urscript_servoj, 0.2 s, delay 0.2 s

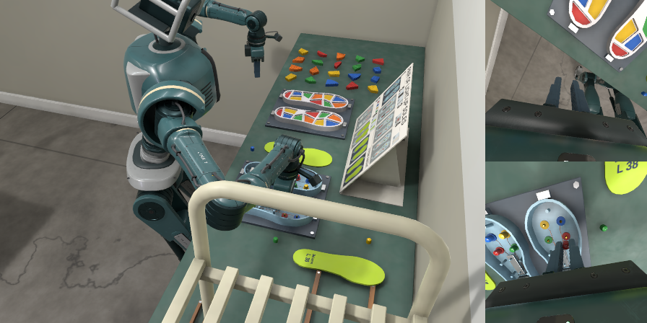R joints 79 70 -95 128 78 -81 81, 339 -269 906, 0 0 -100, -36 -93 0, 13. L joints 94 93 -96 129 88 -88 36, 309 380 974, 1 0 -100, 0 -100 0, 20. Torso joints 416. Base. Camera 191 -1176 1850, 2 76 -65, 100 -5 -2
servoj([1.3832, 1.2203, -1.6512, 2.2372, 1.3640, -1.4110, 1.4053]) # right
rq_move(226) # right
servoj([1.6367, 1.6264, -1.6687, 2.2531, 1.5438, -1.5428, 0.6241]) # left
rq_move(209) # left
set_torso([0.416])
set_base([0.000, 0.000, 0.0000])

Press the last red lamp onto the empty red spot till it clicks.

servoj([1.3532, 1.2137, -1.6648, 2.2243, 1.3308, -1.3833, 1.4065]) # right
rq_move(255) # right
